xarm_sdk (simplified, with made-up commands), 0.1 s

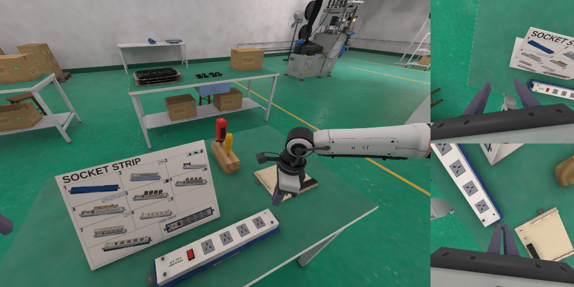R 411 -304 893, 1 -1 -100, 87 -49 1, 8. L 350 340 1109, 0 0 -100, 51 -86 0, 67. Base. Camera 154 -21 1391, 77 -19 -61, -24 -97 0
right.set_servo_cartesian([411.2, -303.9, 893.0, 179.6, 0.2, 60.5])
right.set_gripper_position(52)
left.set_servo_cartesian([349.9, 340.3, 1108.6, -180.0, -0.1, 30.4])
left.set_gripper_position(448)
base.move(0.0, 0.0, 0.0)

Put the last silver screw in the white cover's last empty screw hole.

right.set_servo_cartesian([400.7, -271.4, 887.0, 179.6, 0.2, 55.5])
right.set_gripper_position(0)
left.set_servo_cartesian([349.9, 340.4, 1108.3, -180.0, -0.1, 30.4])
